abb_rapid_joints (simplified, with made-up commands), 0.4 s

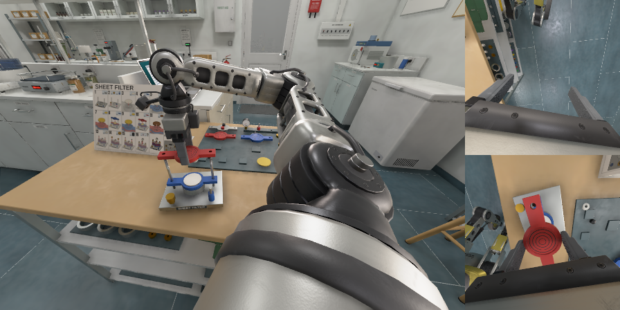R joints 109 75 -93 116 -78 103 9, 361 -332 964, -1 -1 -100, 54 -84 0, 71. L joints 136 40 -99 82 123 -115 47, 406 224 1171, 0 0 -100, 0 100 0, 110. Torso joints 324. Base. Head -62 36. Camera 81 -77 1212, 38 -71 -59, -88 -47 0
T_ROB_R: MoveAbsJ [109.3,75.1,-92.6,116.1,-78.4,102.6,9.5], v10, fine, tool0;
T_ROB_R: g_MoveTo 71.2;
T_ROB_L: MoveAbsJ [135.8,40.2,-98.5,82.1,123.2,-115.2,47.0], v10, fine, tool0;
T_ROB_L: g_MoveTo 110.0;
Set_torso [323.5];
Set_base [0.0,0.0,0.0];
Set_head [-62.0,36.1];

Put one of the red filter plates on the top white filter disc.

T_ROB_R: MoveAbsJ [106.6,75.9,-93.8,117.3,-80.8,99.6,9.3], v60, fine, tool0;
T_ROB_R: g_MoveTo 61.3;
